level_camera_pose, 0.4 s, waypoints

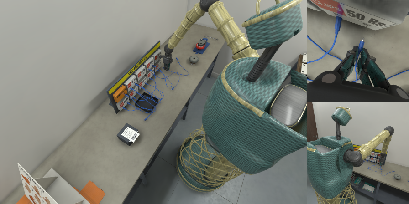R 94 1055 1198, -5 100 4, 54 -1 84, 11. Base. Camera 1912, -3 81 59, 100 4 0
R523764549495600504554499584011 B500500500

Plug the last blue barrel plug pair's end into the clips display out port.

R519764551495600504554499584000
